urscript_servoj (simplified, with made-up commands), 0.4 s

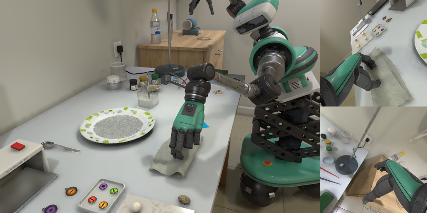R joints 159 11 -68 76 -93 112 -115, 521 28 323, 0 0 -100, 100 0 0, 96, tips 15 -12 123, 21 106 124, 4 106 125, -13 107 122, -28 104 102. L joints 36 77 39 53 28 -83 33, 376 866 17, 1 1 -100, -5 -100 -1, 42, tips 15 -18 125, 23 -75 126, 6 -75 125, -10 -41 66, -21 -39 60. Torso joints 15. Camera 210 1420 414, 35 -84 -42, -93 -37 -3
right: servoj([2.7736, 0.1926, -1.1864, 1.3297, -1.6274, 1.9614, -2.0076])
right: rq_move(0)
right: set_thumb([0.015, -0.012, 0.123])
right: set_index([0.021, 0.106, 0.124])
right: set_middle([0.004, 0.106, 0.125])
right: set_ring([-0.013, 0.107, 0.122])
right: set_little([-0.028, 0.104, 0.102])
left: servoj([0.6324, 1.3488, 0.6768, 0.9224, 0.4874, -1.4561, 0.5785])
left: rq_move(143)
left: set_thumb([0.015, -0.018, 0.125])
left: set_index([0.023, -0.075, 0.126])
left: set_middle([0.006, -0.075, 0.125])
left: set_ring([-0.010, -0.041, 0.066])
left: set_little([-0.021, -0.039, 0.060])
set_torso([0.015])

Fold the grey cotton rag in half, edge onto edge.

right: servoj([2.7741, 0.1898, -1.1872, 1.3266, -1.6281, 1.9612, -2.0084])
left: servoj([0.6273, 1.3367, 0.6855, 0.9252, 0.4780, -1.4506, 0.5775])
left: rq_move(142)
left: set_index([0.024, -0.076, 0.126])
left: set_middle([0.006, -0.076, 0.125])
left: set_ring([-0.010, -0.041, 0.065])
left: set_little([-0.021, -0.039, 0.059])
